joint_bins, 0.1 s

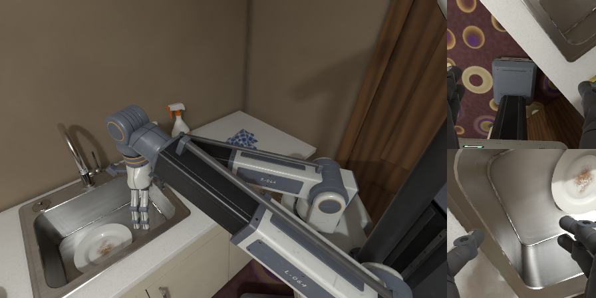R joints 9 96 172 0 -87 -36, 670 -273 997, 16 -3 -99, 88 45 13, 84, tips 0 -51 145, 12 50 146, -12 50 147. L joints -24 115 188 0 -115 114, 552 -57 1191, 0 0 -100, 0 -100 0, 126, tips 0 75 145, 12 -74 147, -12 -74 147. Torso joints 666. Camera 323 340 1675, 6 -80 -60, -100 -7 -1

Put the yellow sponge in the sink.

130 129 121 127 125 140 172 128 128 128 128 128 128 128 128 128 128 128 128 128 128 128 255 128 128 128 128 128 128 128 128 128 128
